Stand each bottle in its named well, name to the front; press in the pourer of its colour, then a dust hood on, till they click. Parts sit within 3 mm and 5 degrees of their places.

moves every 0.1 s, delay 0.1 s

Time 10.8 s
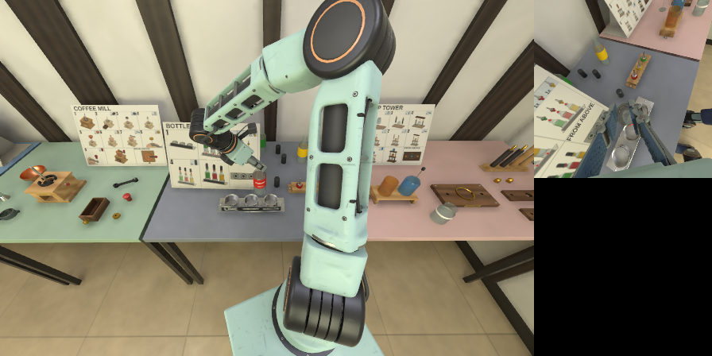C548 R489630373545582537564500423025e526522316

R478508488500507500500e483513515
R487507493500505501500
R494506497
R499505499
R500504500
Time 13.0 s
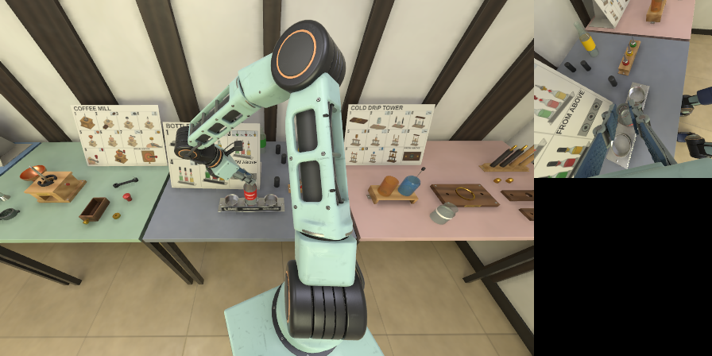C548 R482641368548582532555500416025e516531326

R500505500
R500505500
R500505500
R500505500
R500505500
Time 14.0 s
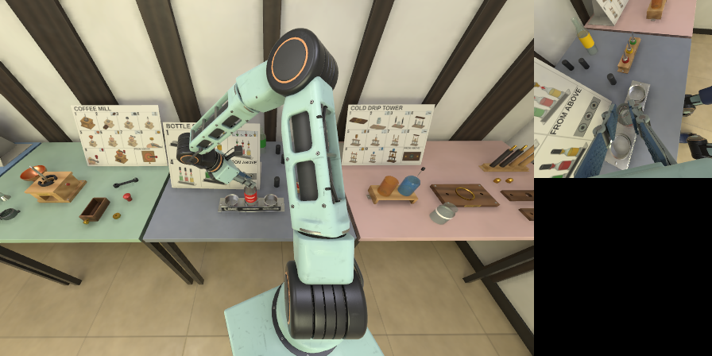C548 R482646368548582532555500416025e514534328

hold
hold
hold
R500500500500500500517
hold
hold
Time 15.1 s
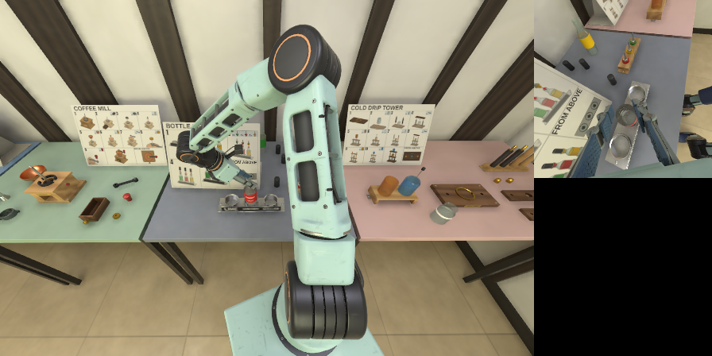C548 R482643368548582532555500416042e515532327

R516461521498504503503e522486486
R526470533497506505500e527494494
R533481543497507505504e526502501
R536490547497507505500e523510508
R537495548497507506503e521515513
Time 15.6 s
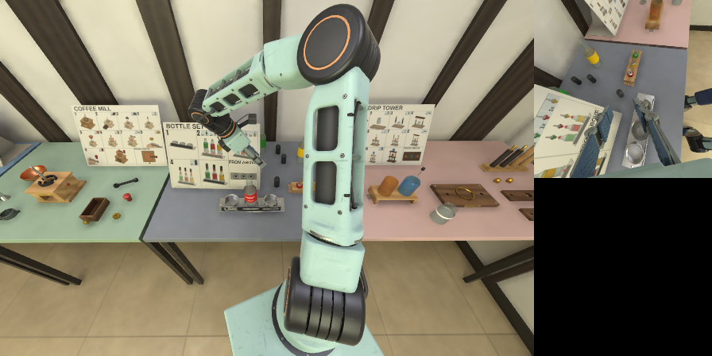C548 R492627383545586524547500412048e526527322

R537498551498508506500e518520517
R533502552499508506503e513525521
R528508553499507505500e507532526
R525513554499507505503
R520519551499506505500
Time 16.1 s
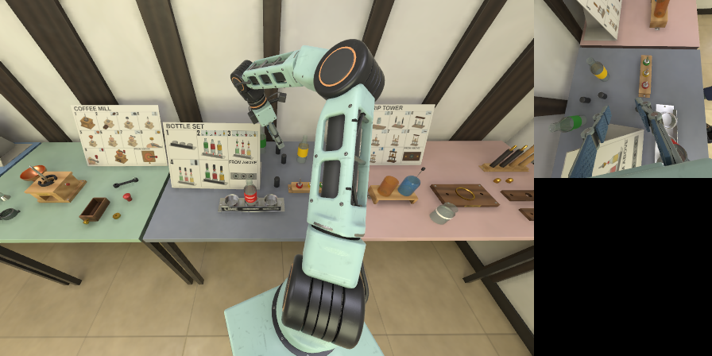C548 R510626411537592513534499406054e535540333

R518520547500506505500
R515519538500505504500
R512516529501504503500
R508512519501502502500
R506507511501501501500
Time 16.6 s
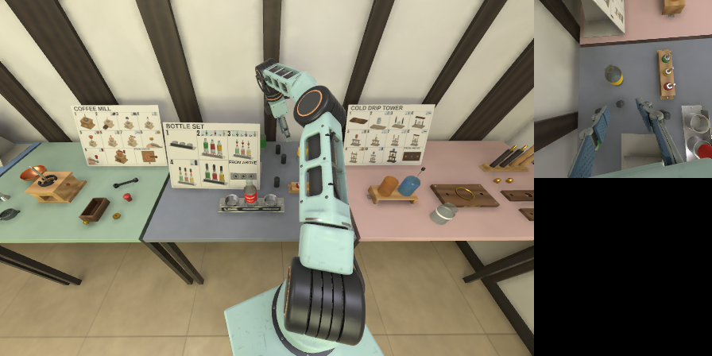C548 R520636433529595506523499403058e529564346

R502503505
hold
R499500500
hold
R503502501
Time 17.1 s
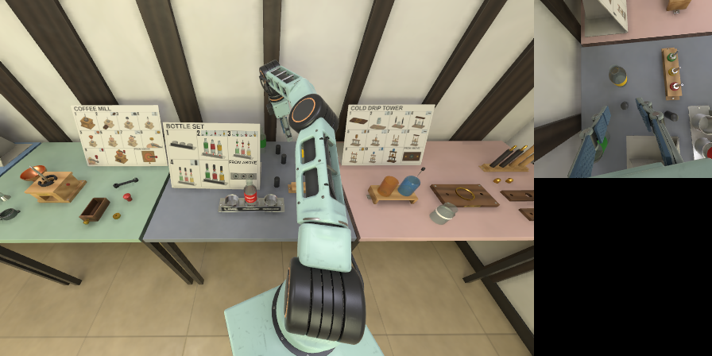C548 R522638436528596506522500402058e527567348

R510505503
R519508504
R525511506
R527512507500500500496
R528512507
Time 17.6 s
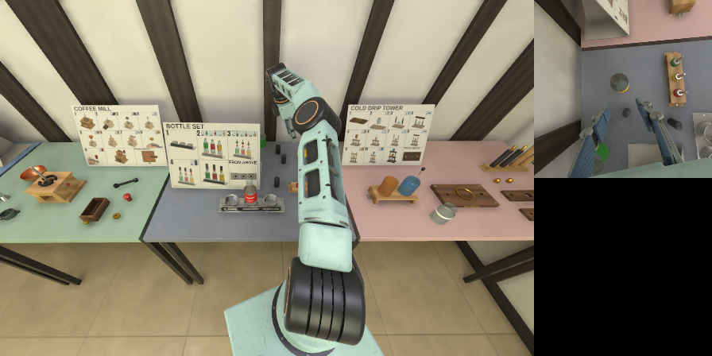C548 R529641438528596506522500403058e530570348

R527511506500501500491
R523509505500502500500
R517507504500502499493
R512505503
R508503502501500500471
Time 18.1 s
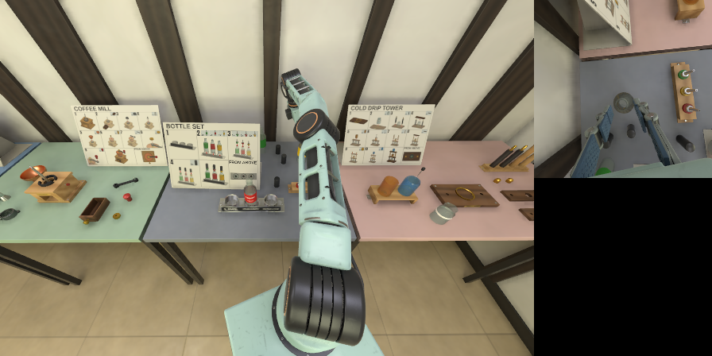C548 R542647441528596505520499402041e531578350

R504501501501498500500
hold
hold
R500500500
hold
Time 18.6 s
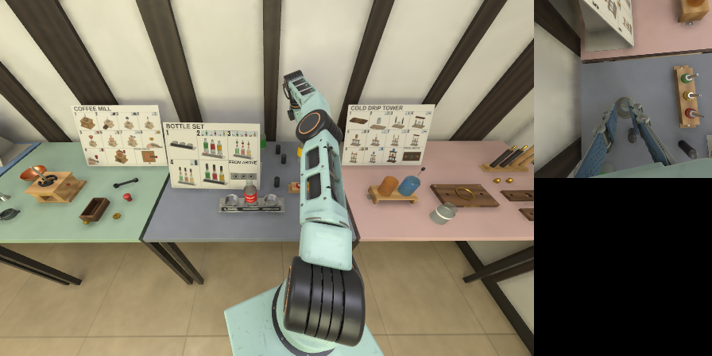C548 R544648442529596506521500402025e533578350

hold
R499489499500498500500
R498478497500495500500
R496473492500488500500
R493476486500482500500
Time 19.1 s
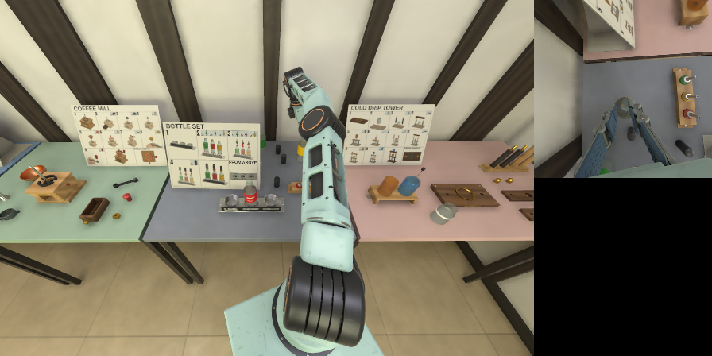C548 R544643441528596508525500403024e535573348

R491477481499477500500
R489478478499470501500
R487481476499465501500
R487483473499462500500
R485486472499462500500
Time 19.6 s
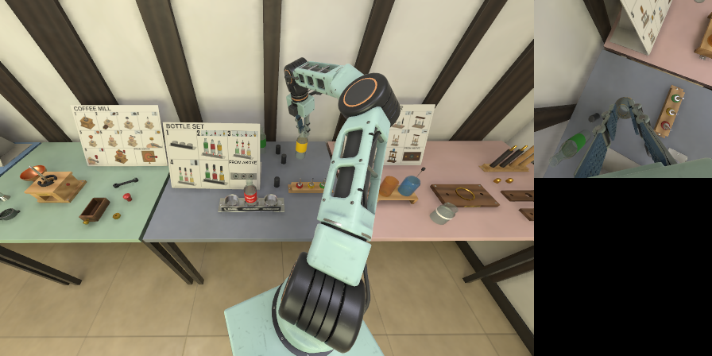C548 R539631431522595521568500427024e552550334

R484490471499463501500e530484470
R484492471499463501500e530491472
R484495471499463500500e528497476
R483497471499462500500
R482499471499462500500
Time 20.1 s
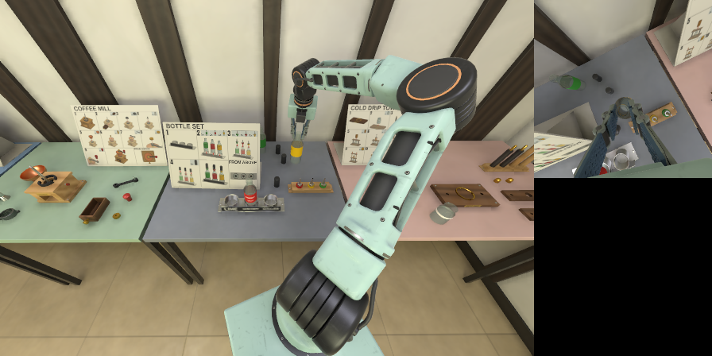C548 R531626415504595530599500489024e568541318

R482500471499463500500
R482501471499463501500
R482502471499462501500
R483504471499463500500
R482505471499462500500e518524499
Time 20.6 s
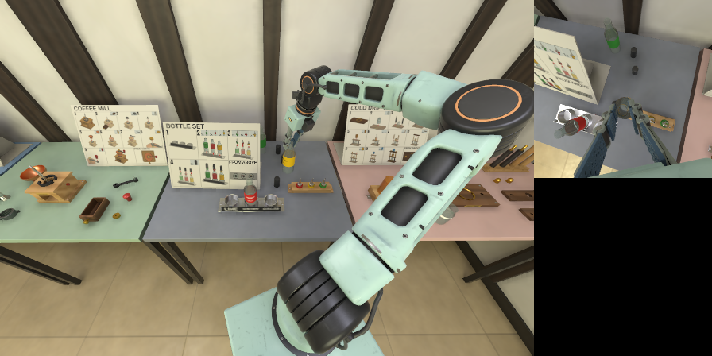C548 R521626399483596524582500557024e581546309

R482505471499462500500e516526502
R482506471500462500500
R482507471500462500500
R483507471499463500500
R484508473499464500500
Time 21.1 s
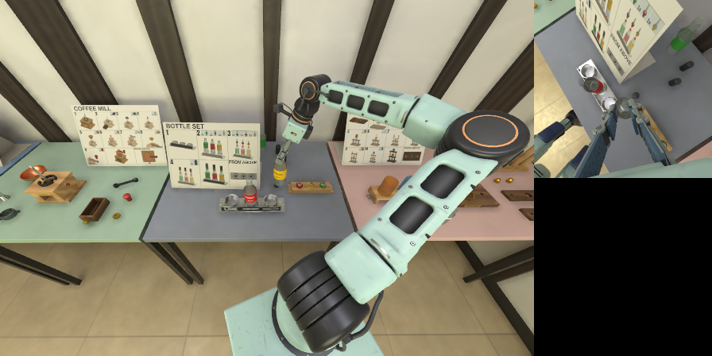C548 R511629383472596508524499597024e588558310

R484508475500467500500
R487507479500472500500
R491506484500478500500
R494506490499485500500
R497505494499492500500
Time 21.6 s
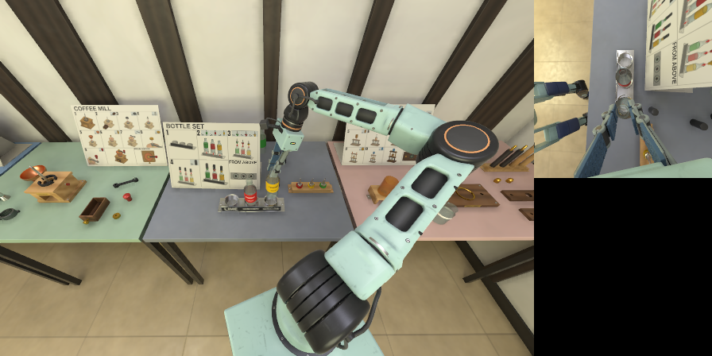C548 R504633370473596491468500595024e588565316

R498505498500497500500
R499505499
R500504500
hold
hold
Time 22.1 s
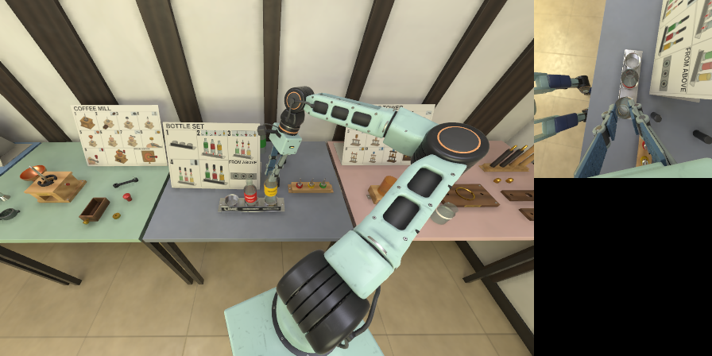C548 R503636369474596488460500592024e587567317

R500500500
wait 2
R500500500500501500500
R500502500500507500500e504502496
R501504499500512500500
R501504499500514501500
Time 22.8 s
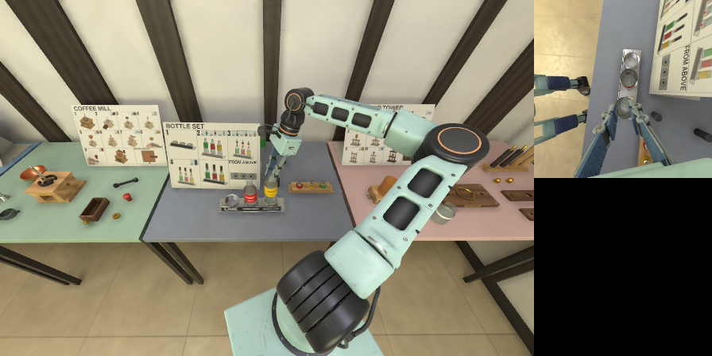C548 R503637369473596490465500594024e588568317

R500504500500515501500
R500505500500514500500
R500505500500512500500
R500505500500507500500
R500505500
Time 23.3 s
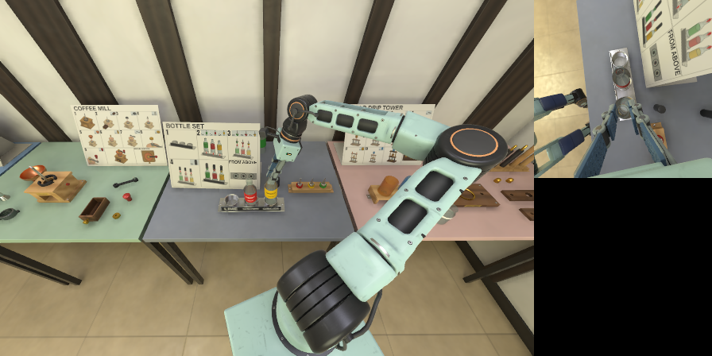C548 R503639369471596497490500600024e590565313

R500505500
R500505500
R500505500
R500505500
R500505500
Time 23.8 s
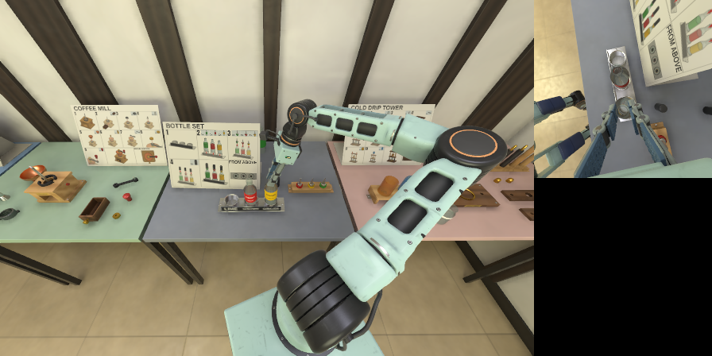C548 R503642369471596498492500600024e590566313

R500505500
R500505500
R500505500
R500505500
R500505500
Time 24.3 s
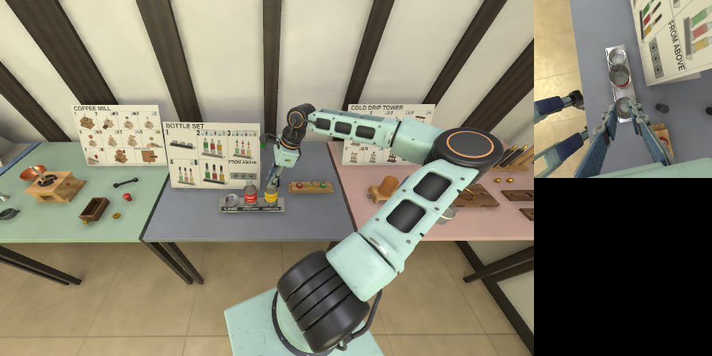C548 R503646369471596498492500600024e590567313

R500505500
R500500500
hold
hold
hold
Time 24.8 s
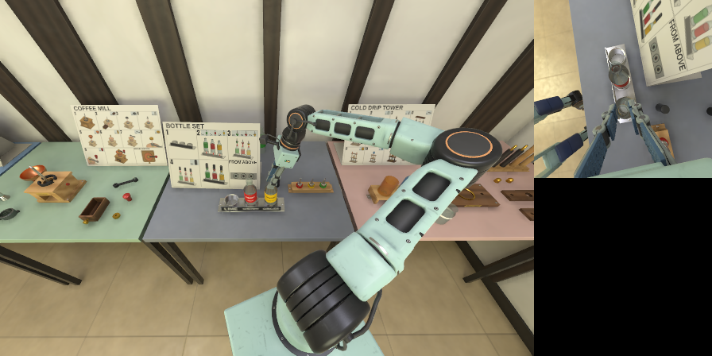C548 R503646369471596498492500600024e590567314

hold
hold
R500500500500500500517
hold
R501500500
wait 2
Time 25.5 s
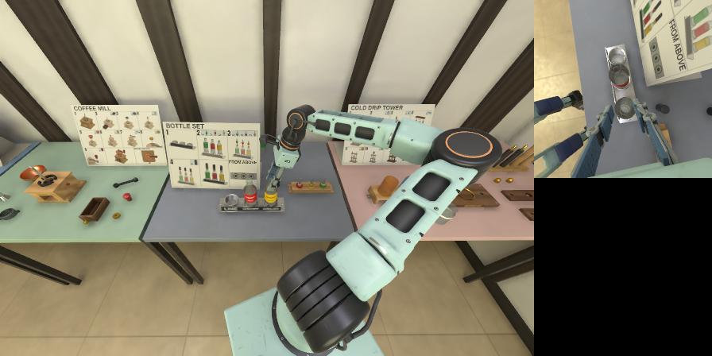C548 R503646369471596498492500600042e590567313

R500492500
R500480500500501500500
R501465505500503500500
R503454513500506501503
R507457528500509503503
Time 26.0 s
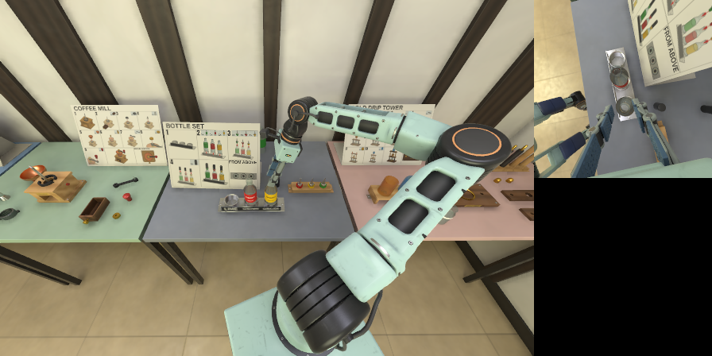C548 R504638370471596498494500600042e590563312

R510467544500512504504
R511480557500514504500
R511490562500515504503
R511497563501515504500e483512526
R509500563502515503503e481514527
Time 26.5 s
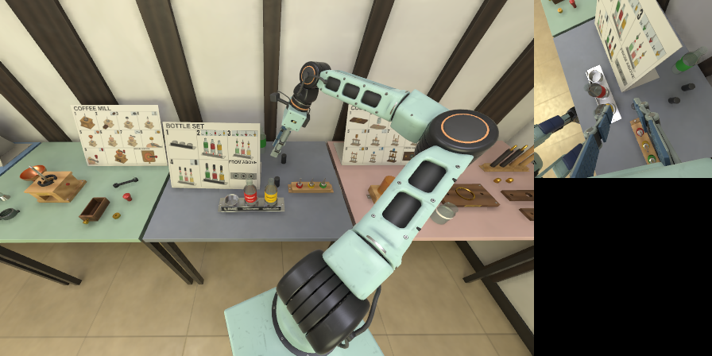C548 R508622394465593505517501599049e583561318

R507502564502515503500
R505503565503515503503
R503507564503515503500
R500509565504515503500
R494514559504514503503
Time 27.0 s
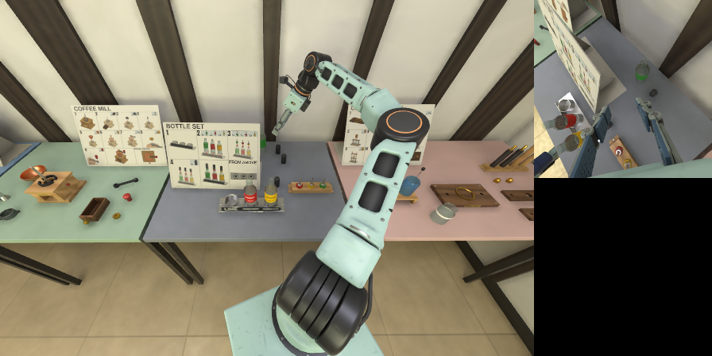C548 R512623429461591517543502590055e568569335

R488519551503514502500
R482524534503512501500
R479528516504510501500
R483523504503507501500
R489517500502505501500
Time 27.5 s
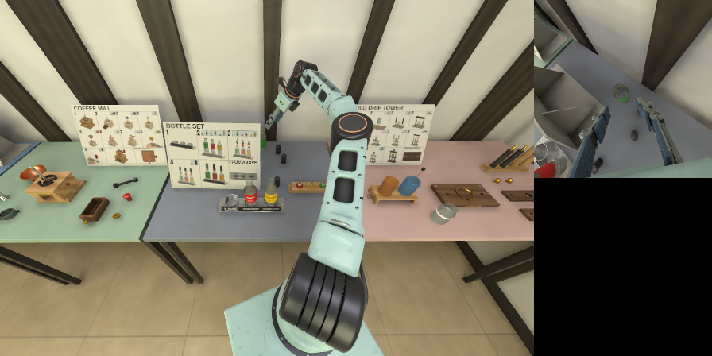C548 R504633450462588529562501579058e552577345

R493510500
hold
R499500500500501500500
hold
hold
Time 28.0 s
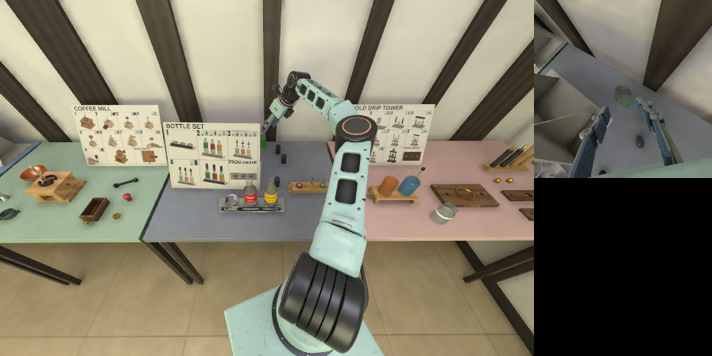C548 R501638451463587532565500576058e554578344

R494506504
R488511510
R484514514
R484514515500500500490
R485513513501501500500
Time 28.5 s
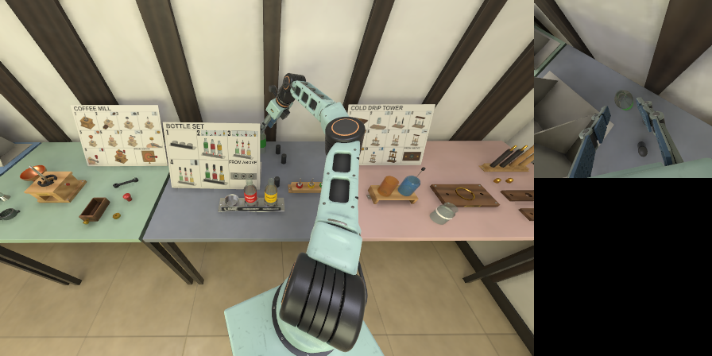C548 R497642454463587532566501575058e547582347

R487511510501502500484
R492506507
R495504505500501500471
R497503503500499500500
hold
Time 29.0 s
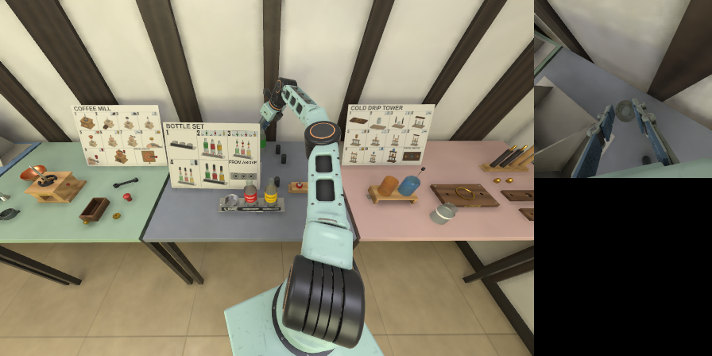C548 R490647459463587533567500574035e536586350

R500500500500499500500
hold
hold
R502488500
R505475498500499500500
